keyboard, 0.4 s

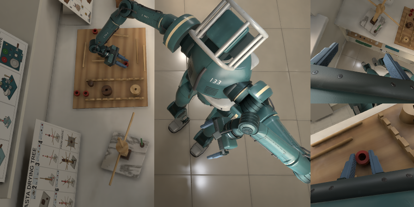R -161 1590 852, 75 63 -17, -22 0 -98, 31. L 209 1140 278, -52 85 -9, -15 1 99, 110. Base. Camera 1614, 1 94 35, 100 -1 0

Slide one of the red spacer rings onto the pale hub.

R> r62 s4 e1 x31
